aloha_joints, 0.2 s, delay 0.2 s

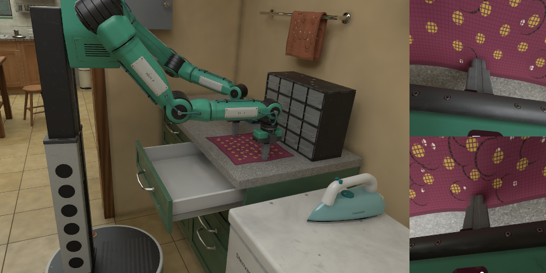R joints 35 -4 3 56 -5 -91 80, 689 -224 924, 0 0 -100, 99 17 0, 0. L joints 49 8 -68 58 48 -80 -34, 643 36 924, 0 0 -100, -99 -17 0, 0. Torso joints 904. Base. Camera 151 -1316 1485, 23 90 -38, 97 -23 5
[0.857, 0.138, -1.181, 1.020, 0.835, -1.398, -0.598, 0.00, 0.610, -0.065, 0.047, 0.977, -0.081, -1.581, 1.398, 0.00, 0.904, 0.000, 0.000, 0.000]

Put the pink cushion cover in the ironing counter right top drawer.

[0.857, 0.149, -1.179, 1.047, 0.836, -1.413, -0.587, 0.23, 0.609, -0.067, 0.045, 0.994, -0.086, -1.605, 1.399, 0.23, 0.904, 0.000, 0.000, 0.000]
